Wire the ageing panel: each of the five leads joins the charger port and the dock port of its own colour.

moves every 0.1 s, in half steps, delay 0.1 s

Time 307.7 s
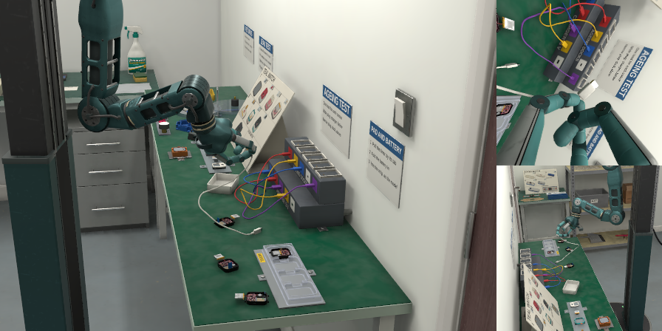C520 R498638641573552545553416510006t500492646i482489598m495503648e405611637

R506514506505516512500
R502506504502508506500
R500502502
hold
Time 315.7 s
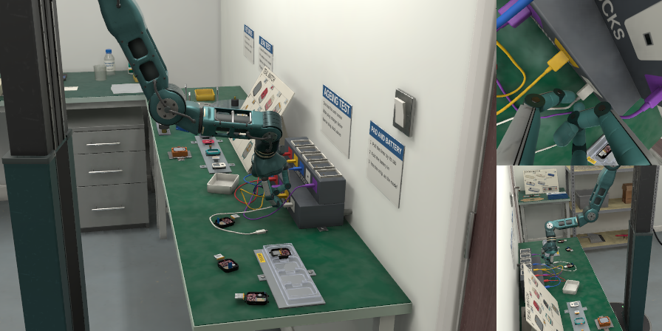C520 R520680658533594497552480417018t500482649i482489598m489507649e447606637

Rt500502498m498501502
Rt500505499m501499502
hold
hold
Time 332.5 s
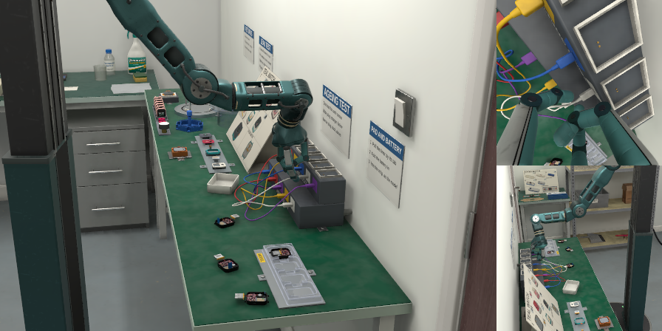C520 R531664670523597495565481427022t500481647i482489598m484509653e466595645

R484482495500498502500
R480480493m501500500
R476478496500502498500
R474474500502510496500
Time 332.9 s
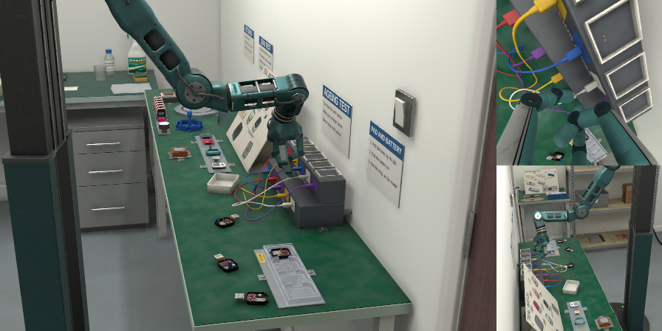C520 R527660669523597496566481427022t500481647i482489598m484509653e462597644

R472472502504518496500
R472474506506524494500
R473478512507530491500
R477482514507534491500
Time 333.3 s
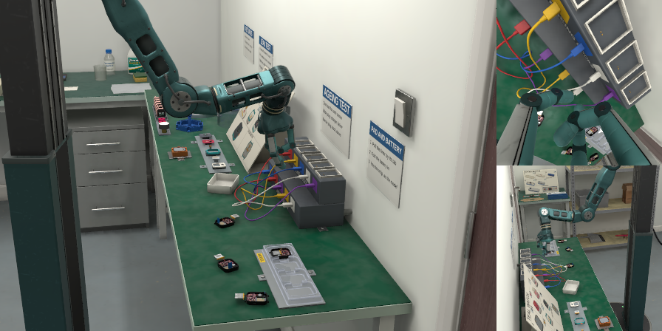C520 R521654670527596495554481418022t500481647i482489598m485509653e453602642

R479484515509536491500
R483486517509534489500
R485488517509534489500
R487490515509536489500
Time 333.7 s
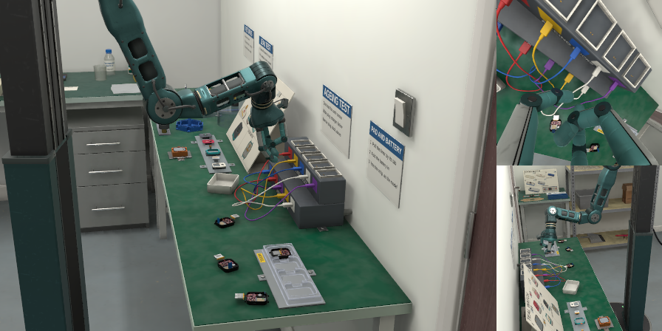C520 R517651673532595494529484406022t500481647i482489598m485509653e443607641

R485490515509536489500
R487492515509534489500
R487492515509534491500
R489492515509532491500
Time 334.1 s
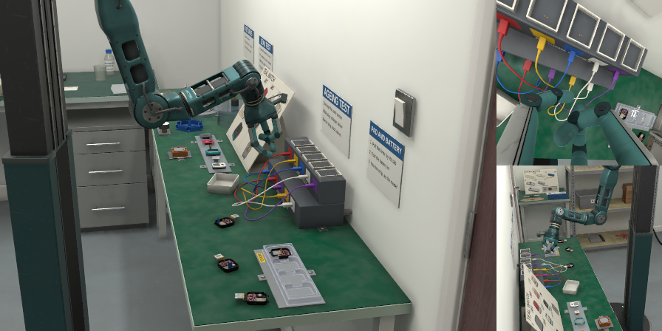C520 R514648677537593491502490401022t500481647i482489598m485509653e435609641

R491494513509530491500
R491494511509524491500
R493496509508518493500
R496498504504510496500
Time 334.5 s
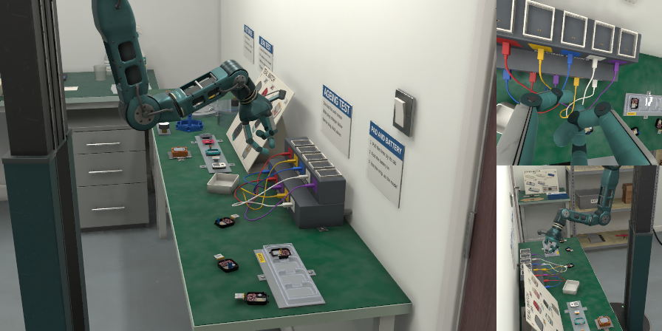C520 R512647679540591490481497402022t500481647i482489598m485509653e429610640

hold
hold
R502500500500500500500
hold
hold
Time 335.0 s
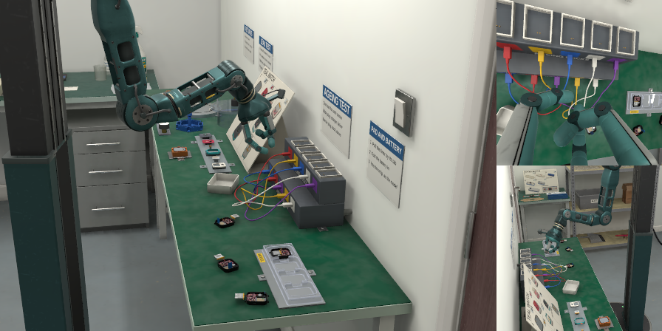C520 R512647680541591489478499402022t500481647i482489598m485509653e427610639

hold
hold
hold
hold
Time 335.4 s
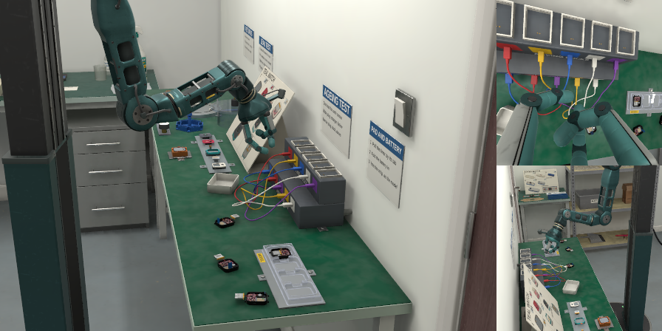C520 R512647680541591489478499402022t500481647i482489598m485509653e428610639

hold
hold
hold
hold
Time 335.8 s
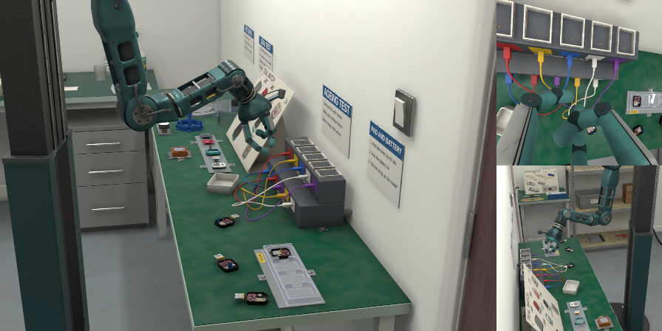C520 R512647680541591489478499402022t500481647i482489598m485509653e428610639

done
